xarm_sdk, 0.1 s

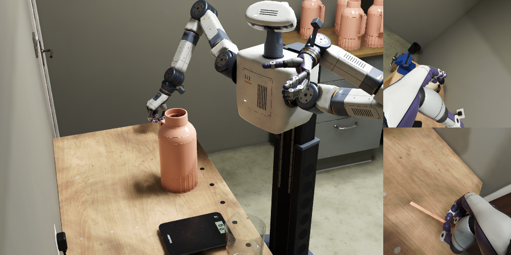R 281 -486 47, 2 0 -100, 99 -12 1, 0, tips 17 36 106, 19 54 108, 7 43 67, -10 40 60, -21 37 55. L 387 344 546, 96 -28 -7, -26 -94 22, 96, tips 15 12 123, 21 -106 124, 4 -106 125, -13 -107 122, -28 -104 102. Base. Camera 1320 1240 1056, -52 -72 -46, -80 59 -3
right.set_servo_cartesian([281.4, -485.9, 47.3, 179.2, -0.2, 83.3])
right.set_gripper_position(0)
right.move_thumb(17.3, 36.4, 106.2)
right.move_index(18.9, 53.6, 107.8)
right.move_middle(6.5, 43.4, 67.0)
right.move_ring(-9.7, 40.1, 59.8)
right.move_little(-21.4, 37.4, 55.3)
left.set_servo_cartesian([386.9, 344.4, 546.0, 108.6, -76.5, 55.4])
left.set_gripper_position(850)
left.move_thumb(15.0, 12.0, 123.1)
left.move_index(21.1, -105.7, 124.2)
left.move_middle(3.9, -106.2, 125.3)
left.move_ring(-12.6, -106.9, 121.5)
left.move_little(-28.2, -104.4, 102.2)
base.move(0.0, 0.0, 0.0)

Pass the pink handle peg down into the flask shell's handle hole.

right.set_servo_cartesian([292.3, -475.9, 66.0, 175.0, 0.8, 88.1])
right.move_thumb(17.7, 39.7, 104.8)
right.move_index(19.8, 50.5, 106.2)
right.move_middle(6.5, 43.4, 66.9)
right.move_ring(-9.8, 40.2, 60.2)
right.move_little(-20.8, 37.7, 55.4)
left.set_servo_cartesian([386.7, 344.6, 546.0, 108.6, -76.5, 55.5])
base.move(-0.1, -0.1, 0.0)
